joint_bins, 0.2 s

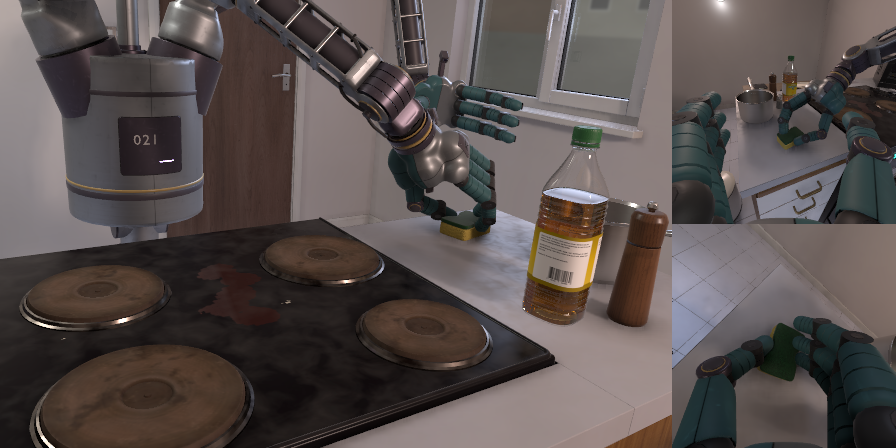R joints -22 91 4 42 31 48 -39, 763 472 36, -11 72 -69, 78 49 39, 33, tips 0 -34 233, 37 28 235, 0 28 235, -37 32 236. L joints 68 43 5 109 89 74 -79, 623 567 201, 93 -36 -7, -36 -93 3, 202, tips 0 120 232, 37 -117 234, 0 -117 234, -37 -117 234. Torso joints 238. Camera 1601 -364 371, -80 51 -31, 52 85 6

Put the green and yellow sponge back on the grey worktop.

127 128 126 128 130 128 138 107 128 107 127 128 146 127 128 146 127 128 150 127 128 128 128 128 128 128 128 255 128 128 128 128 128 128 128 128 128 128 128 128 128
